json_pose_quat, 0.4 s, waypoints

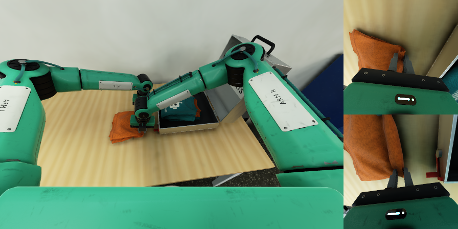R 470 165 38, 7 23 -97, 12 -97 -22, 18. L 606 187 38, -7 22 -97, 12 -97 -23, 17. Base. Head 0 50. Camera 133 2 583, 64 0 -77, 0 -100 0
{"right": {"position": [0.470, 0.165, 0.038], "rotation": [0.112, -0.991, -0.054, -0.041], "gripper": 0.018}, "left": {"position": [0.606, 0.187, 0.038], "rotation": [0.113, -0.991, -0.062, 0.030], "gripper": 0.017}, "base": [0.000, 0.000, 0.000], "head": [0.002, 0.874]}

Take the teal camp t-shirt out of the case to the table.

{"right": {"position": [0.470, 0.163, 0.046], "gripper": 0.024}, "left": {"position": [0.606, 0.184, 0.046], "rotation": [0.112, -0.991, -0.064, 0.031], "gripper": 0.024}}
